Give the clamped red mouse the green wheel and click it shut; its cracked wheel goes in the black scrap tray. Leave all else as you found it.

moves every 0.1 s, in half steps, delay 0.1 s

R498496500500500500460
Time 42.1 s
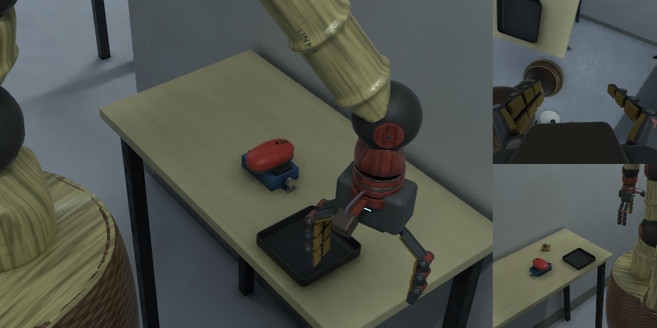C539 R540708449500600500583500445132e469562455

R495498507500500500460
R492500519500502500460
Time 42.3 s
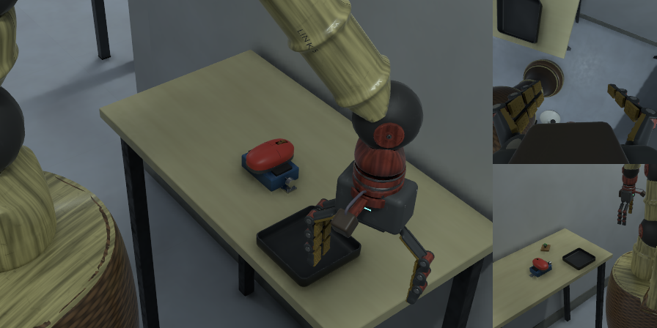C539 R540708450500600500583500445132e469562455

R485504542500504500500
R481508567500506500460
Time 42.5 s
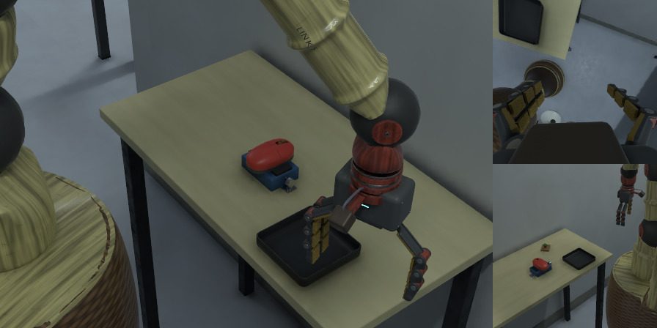C539 R539709454499600499583500444126e469562457

R475512586500508500460
R472514596502508500460
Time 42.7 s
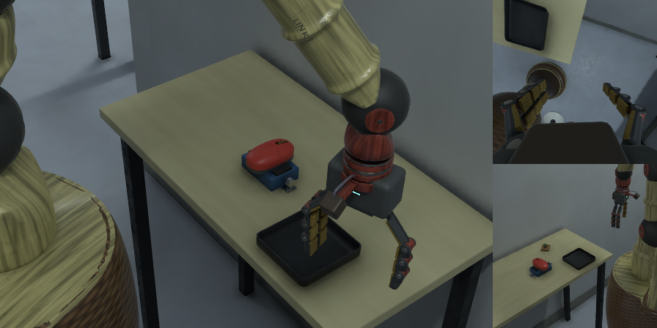C539 R537711463499600499581500441109e469562462

R472514598502508500467
R472514598502508500500
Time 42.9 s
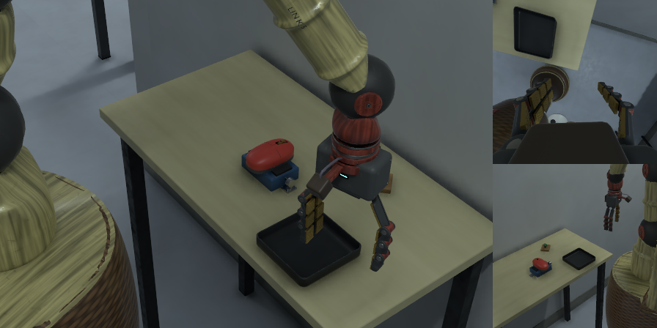C539 R534713474500600499579500439091e468563467

R471514601502508500500
R471514601502508500500
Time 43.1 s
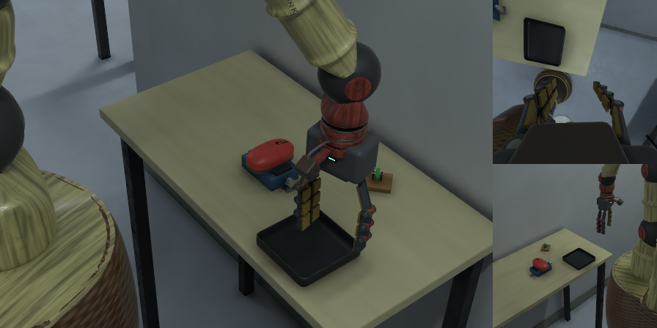C539 R531715485500600499577499436076e468563472

R471514601502508500500
R473514600502508500500
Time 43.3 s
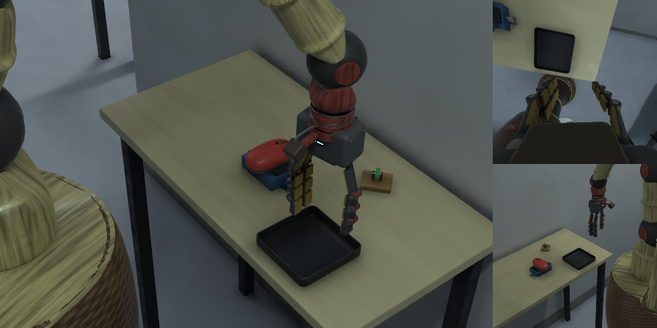C539 R529717496500600498575499434076e468564478

R473514600504508499500
R473514602504508499500
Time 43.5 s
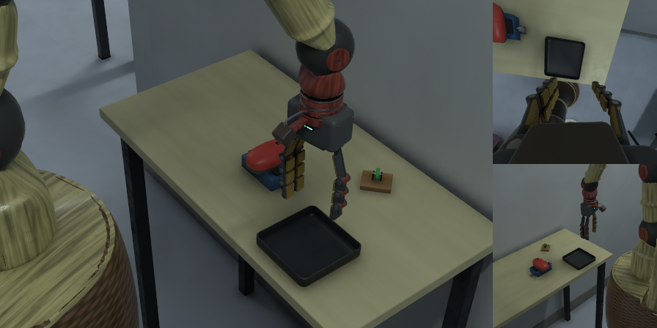C539 R526719508500600499573499431076e468566483

R473514602502508500500
R471516601502508502500
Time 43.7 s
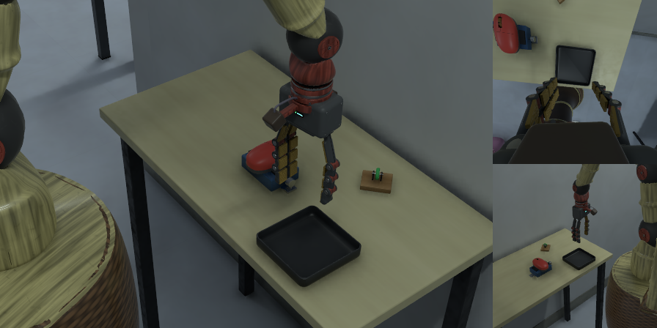C539 R523721519500600499570499429076e468568490

R473514600504510501500
R473514600502510500500
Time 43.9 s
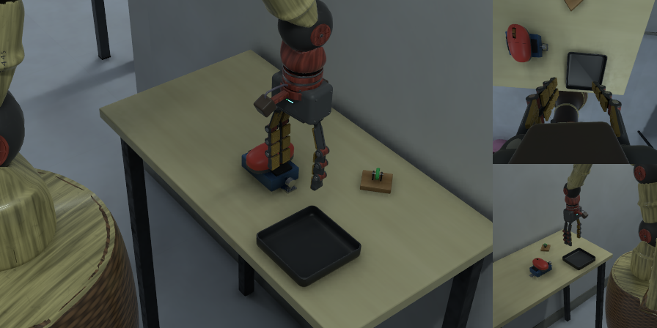C539 R521723530500600499568499426076e468570496

R473514602502508500500
R471516603502508500500
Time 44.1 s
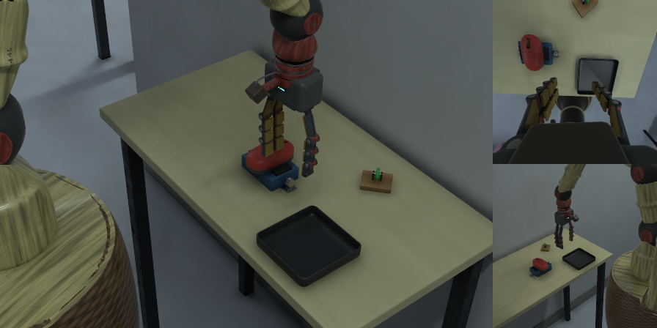C539 R518724541500600499565499424076e467572502

R473514600504508499500
R473514600504508499500
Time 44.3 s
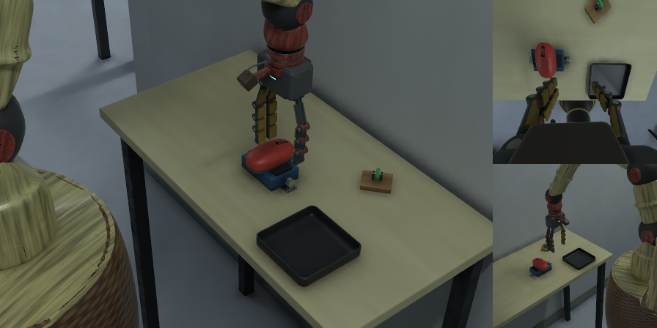C539 R514727555501600499562499422076e466575509

R476520592502508500500
R480530575502506502500
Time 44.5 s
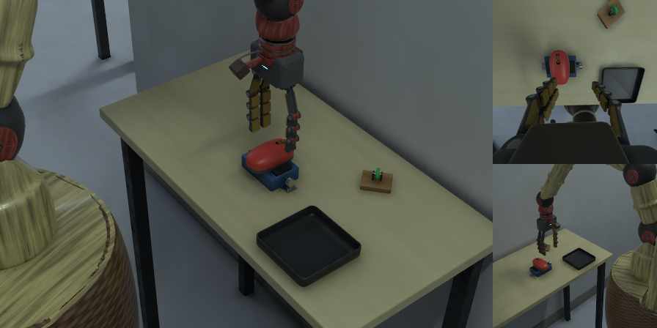C539 R512729563501600499560499420076e465579515

R488532550502504502500
R495528521
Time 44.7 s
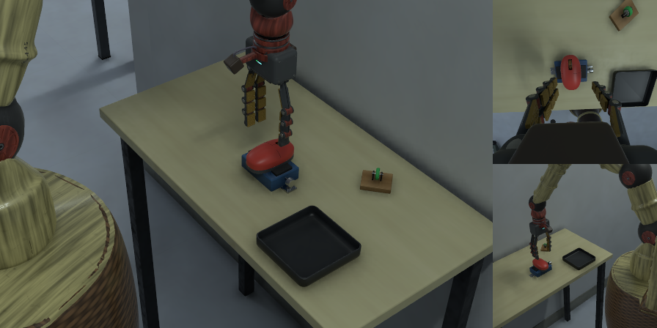C539 R511734570500600499559499419076e466583519

R499518504
hold
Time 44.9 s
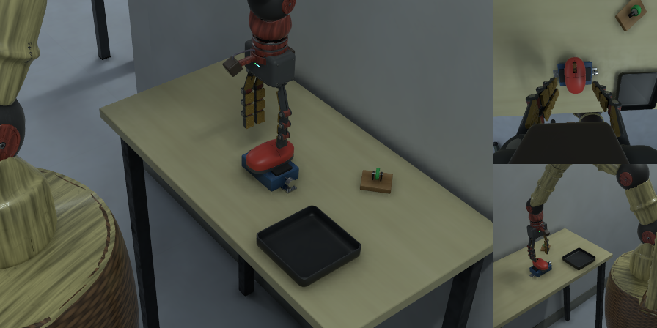C539 R511735570500600499559499419076e467584521

hold
hold
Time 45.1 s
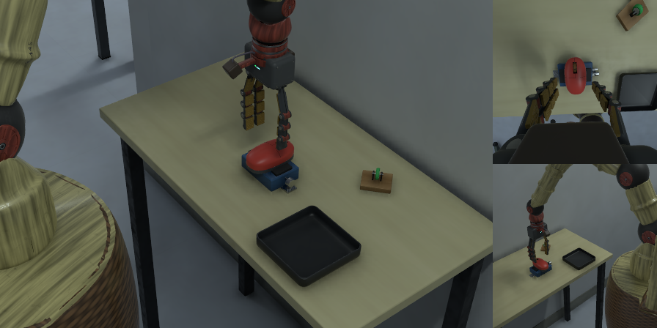C539 R511735570500600500559500419076e467585521

hold
hold
hold
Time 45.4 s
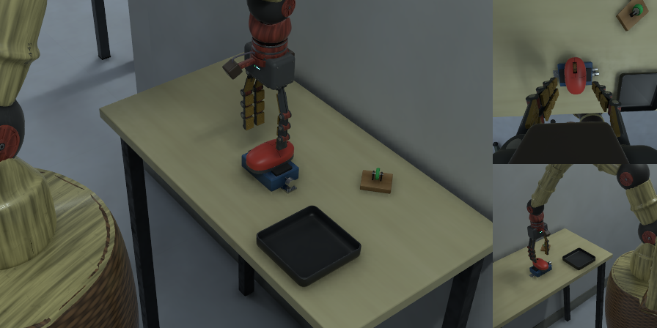C539 R511736570500600500559500419076e467585521

R499496496
hold
R499496496
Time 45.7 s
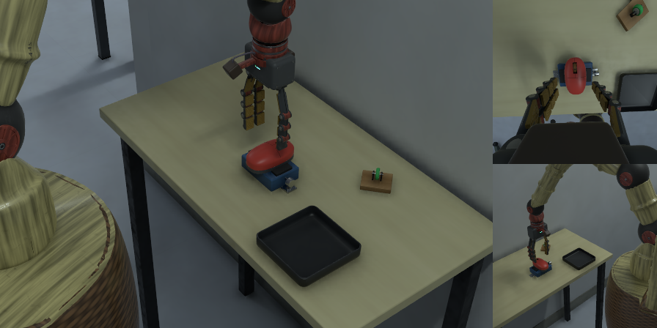C539 R511735570500600500559500419076e467584520

hold
hold
R502508500
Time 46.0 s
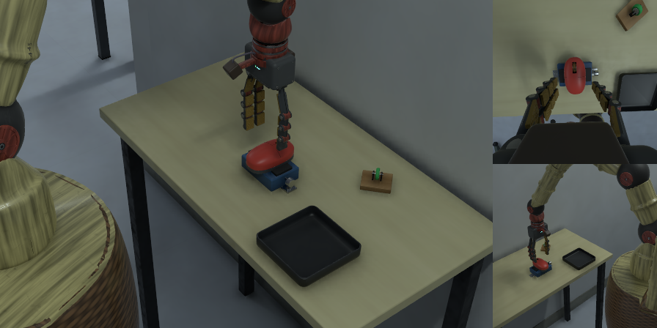C539 R511735570500600500559500419076e467584520

R504522501
R506540501502498500500
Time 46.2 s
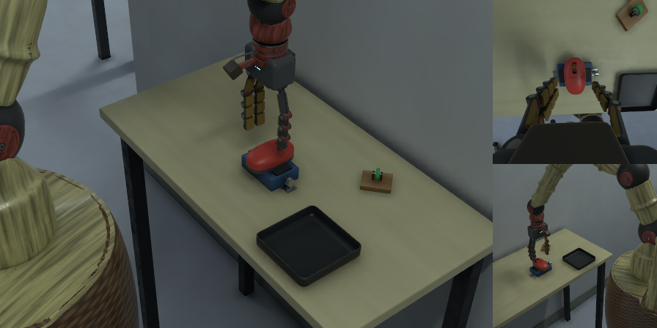C539 R511737570500600500559500419076e468587521

R506548501502498498469
R502538498
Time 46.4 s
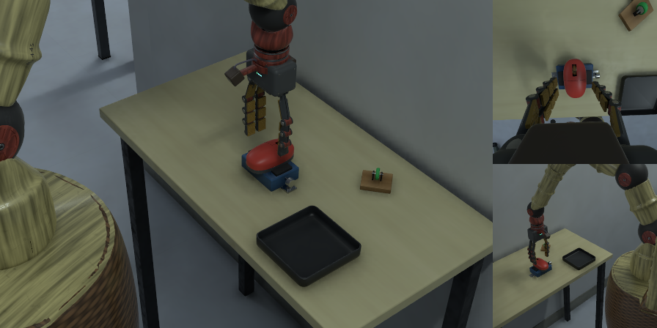C539 R512744570500600500560500420076e470590523

R498520498
R498506498
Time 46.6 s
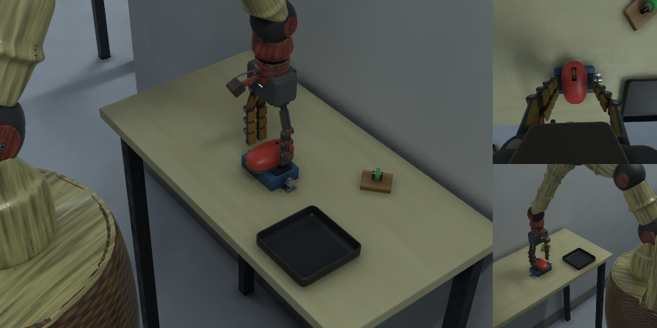C539 R512746570500600500560500420076e470592524

hold
hold
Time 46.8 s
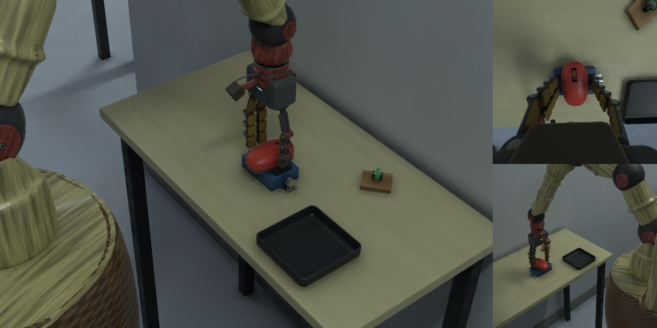C539 R512747570501600500560500420068e470592524

hold
hold
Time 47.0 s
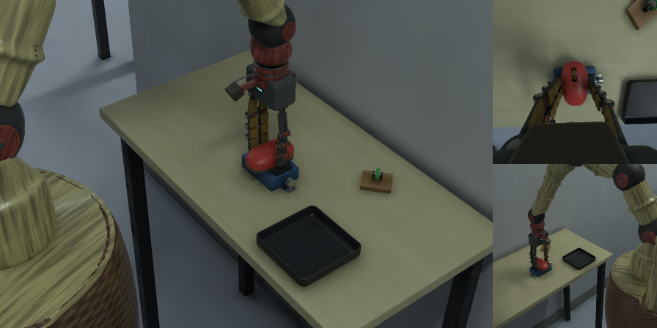C539 R512747570501600500560500420058e470592524

hold
hold
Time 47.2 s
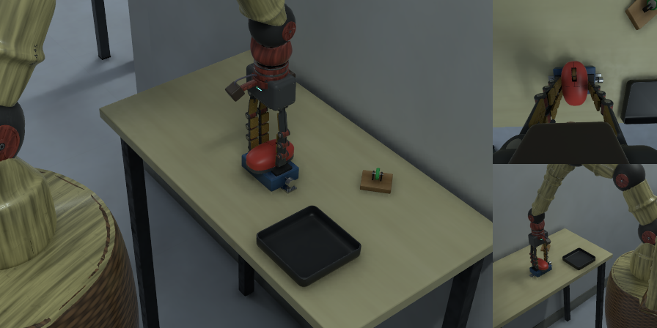C539 R512747570501600500560500420057e470592524

R500490498
R500480498
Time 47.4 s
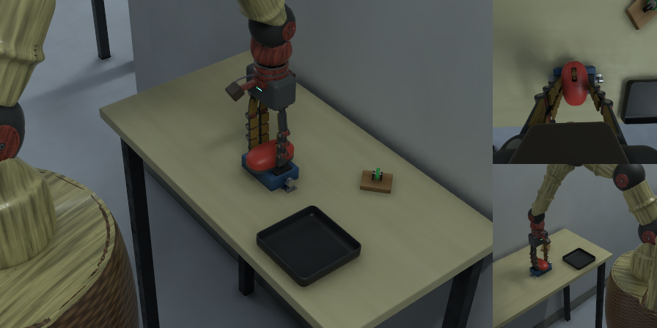C539 R512747570501600500560500420057e470592524

R500466498
R498458500
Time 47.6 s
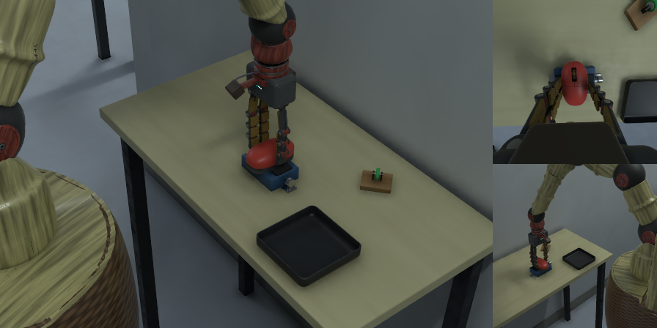C539 R512745570501600500560500420057e469590523

R493448509
R482448520
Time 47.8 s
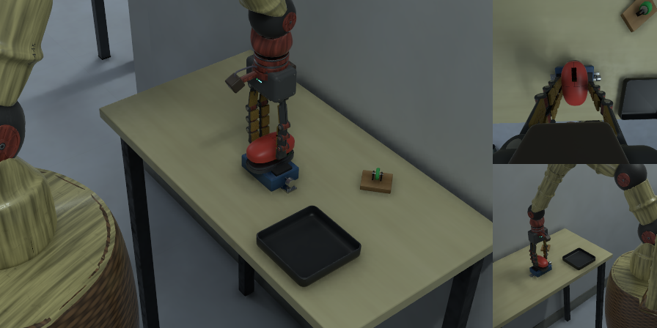C539 R512740571501600501560500420057e467587522

R466466545
R448488565
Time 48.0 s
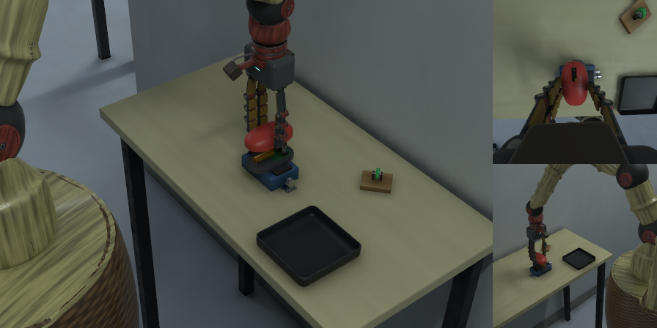C539 R509735574501600501560500420057e464585523

R438498581
R436500583
